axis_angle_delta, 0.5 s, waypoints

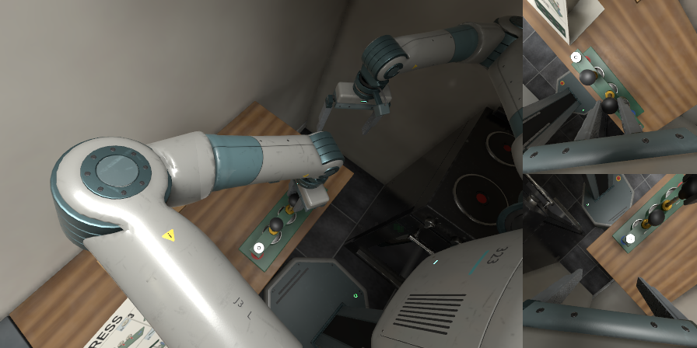R 460 -307 229, 0 0 -100, 71 71 0, 128. L 408 -47 197, 0 0 -100, 91 -42 0, 36. Base. Camera 333 211 876, 26 -33 -91, -70 -72 6

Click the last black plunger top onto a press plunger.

right position: 0.0 0.0 0.0; rotation: -0.51 -0.13 -0.85 0.6
left position: 0.1 0.1 -1.1; rotation: 0.12 -0.64 -0.76 0.2; gripper: 0.0
base: 0.0 0.0 0.0
